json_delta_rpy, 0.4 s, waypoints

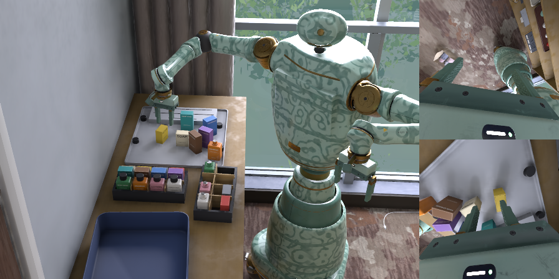R 416 -473 122, 0 1 -100, 46 -89 -1, 47. L 284 357 217, 0 0 -100, 0 -100 0, 110. Base. Camera 1517 1092 1352, -53 -62 -57, -76 65 0

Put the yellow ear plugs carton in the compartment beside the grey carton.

{"right": {"position": {"x": -5.7, "y": -35.3, "z": -16.0}, "rotation": {"roll": -0.5, "pitch": -0.3, "yaw": -0.7}}, "left": {"position": {"x": 0.0, "y": 0.2, "z": 0.0}}}
